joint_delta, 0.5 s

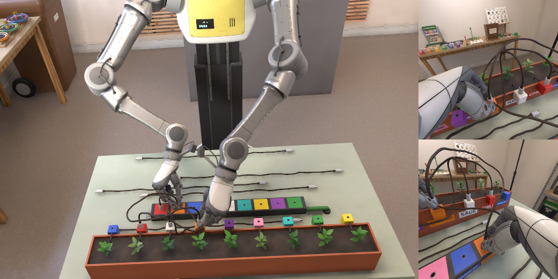R joints 50 40 -88 90 6 -69 152, 701 -171 52, 39 30 -87, 64 -77 3, 0, tips 16 38 136, 17 60 137, 7 48 67, -11 46 60. L joints 74 14 -102 50 48 -20 99, 823 -82 119, 2 -46 -89, -100 0 -2, 6, tips 16 -35 133, 18 -66 134, 7 -48 67, -11 -47 60. Torso joints 803. Base. Camera 1483 -14 995, -76 -3 -65, 1 100 -6

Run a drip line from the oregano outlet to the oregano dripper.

R497495497490500505500500t505539482i508462480m500500500r500500500 L523511479519514501517501t500502501i498496501m500501513r500504511 B500500500
